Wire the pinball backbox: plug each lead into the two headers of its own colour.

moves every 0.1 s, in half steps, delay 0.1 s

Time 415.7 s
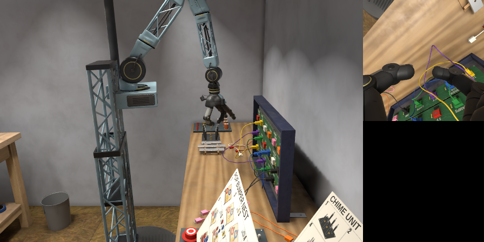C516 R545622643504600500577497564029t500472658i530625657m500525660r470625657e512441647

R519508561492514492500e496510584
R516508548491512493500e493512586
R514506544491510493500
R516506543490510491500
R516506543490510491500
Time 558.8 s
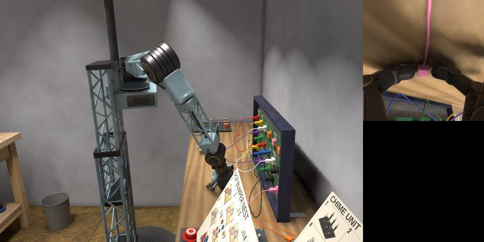C516 R552688564529590532436493576022t500476658i530623658m500522660r470624657e480524520

Rt500503500m500495500
Rt500503500m500495500
Rt500499499i500501499m500498499
Rt500501498i500498501m500496497r500495504
Ri500494505r500493506
Rt500504498i500493506m500495497r500492506
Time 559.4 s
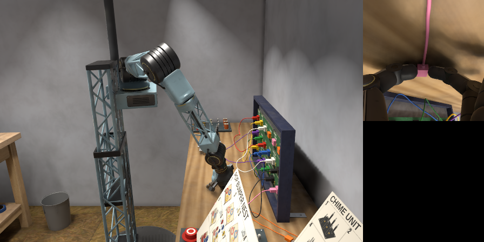C516 R552688564529590532436493576016t500478658i530620661m500517660r470621660e480524520

Ri500493505m500495499r500492506
Ri500494505r500492506
Rt500503499i500493505r500492505
Ri500492506m500495498r500492505
Ri500493505r500492505
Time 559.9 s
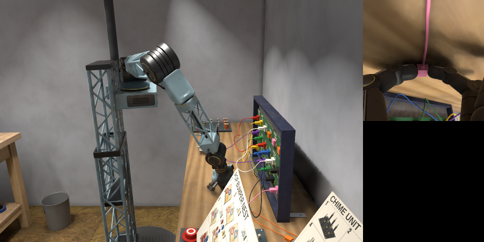C516 R552688564528590533436492576015t500478658i530617664m500517661r470609668e480524520

R500500500t500505497m500491495
R500496500t500509496m500486492r500495503
R499484498t500510495i500492506m500484491r500494503
R496470495499502498500t500510495i500492505r500493504
R490450491498508501500t500510495i500493505m500484492r500494503
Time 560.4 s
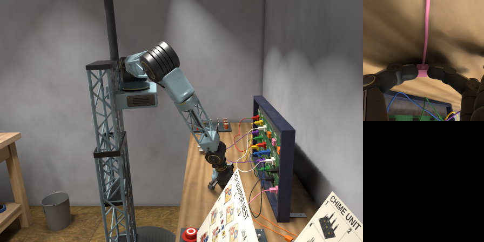C516 R552685563529590532436493577014t500479657i530610669m500516660r470600674e479521520

R483430485496520502500i500497502r500495502
R481414480496532502500i500496502
R478404474499540503500i500499500r500498501
R483400475502544504500i500499501
R494394481502548506500i500496502
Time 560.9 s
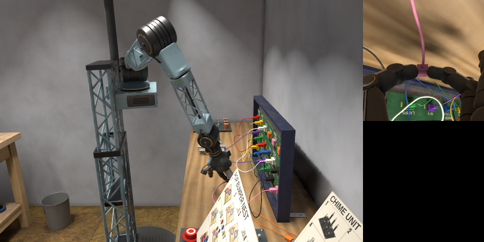C516 R547663558535591522460493591013t500479658i530606671m500516660r470595676e477495527

R505392485503548503500i500496502
R511392489503548501500i500502499
R517398489504544498500
R531402491501536497500
R549414492497526497500
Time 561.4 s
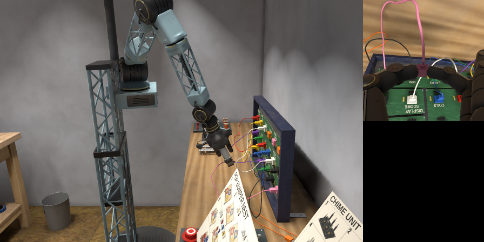C516 R550636554541591509499491600013t500479658i530605672m500516660r470595676e476468542

R569424499491516495500
R582438500491508495500
R584448499
R579464497
R573480498
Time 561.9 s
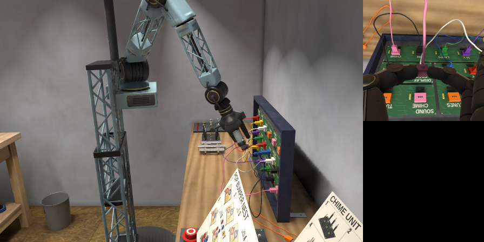C516 R569621553544590501507495600013t500479658i530606672m500516660r470595676e485457557

R564494497499500498500
R557500496
R543502495
R528502499
R513500499
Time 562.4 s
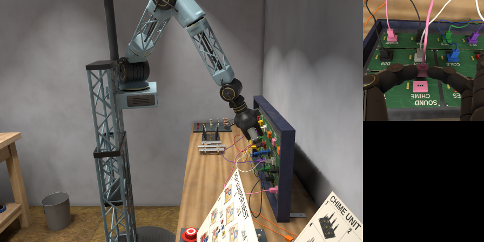C516 R582620552544590501507495600013t500479658i530606672m500516660r470595676e492459559

R504500500
hold
hold
hold
hold
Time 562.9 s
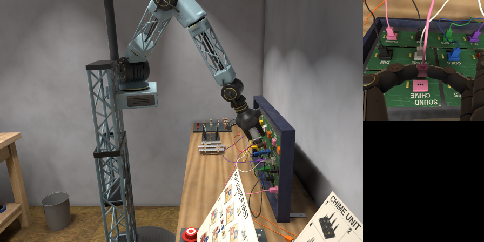C516 R583620552544590501507495600013t500479658i530606672m500516660r470595676e492459559

hold
hold
hold
Ri500504497r500502499
Rr500510495
hold
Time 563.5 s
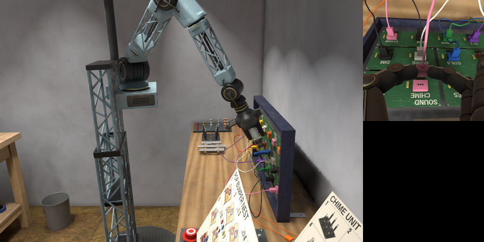C516 R583620552544590501507495600013t500479658i530606671m500516660r470595676e492459559

Rr500510495
Rr500510494
Ri500504497r500510494
Rr500509494
Rr500509493
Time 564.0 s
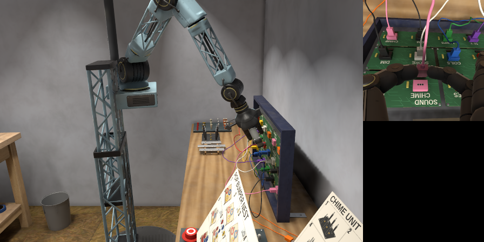C516 R583620552544590501507495600013t500479658i530605672m500516660r470612667e492459559

Ri500504497r500509493
hold
hold
R516492497503496503500
R530486494507492506500e498510486
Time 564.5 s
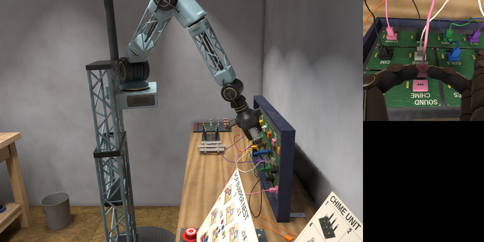C516 R583620552544590501507495600013t500479658i530603673m500516660r470621660e492460558

R532488493e502510490
R523496497
R515500500
R513498499
R511500500
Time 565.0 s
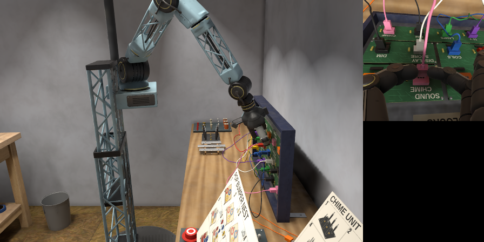C516 R589618551542591505503492600013t500479658i530603673m500516660r470622660e493462557

R509500501
R511500500
R513502499
R511502500
hold
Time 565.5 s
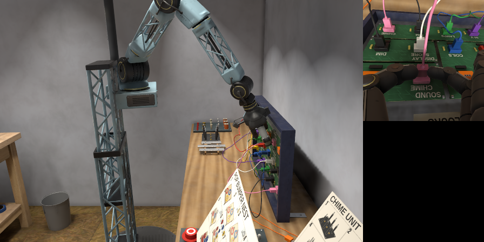C516 R590618551542591505504492600013t500479657i530603673m500516659r470622660e494462557

hold
hold
Rt500504499i500521484m500494498r500502498
Rt500513494i500518487m500481489r500497502
Rt500521488i500512491m500469479r500492506
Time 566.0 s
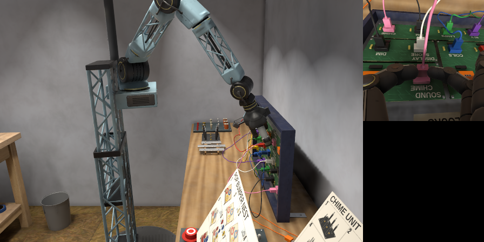C516 R590618551542591505504492600014t500479657i530614666m500516659r470622659e494462557

Rt500524485i500500499m500465474
Ri500495504r500492506
Ri500496503r500492505
Ri500508494r500508494
Rr500514489
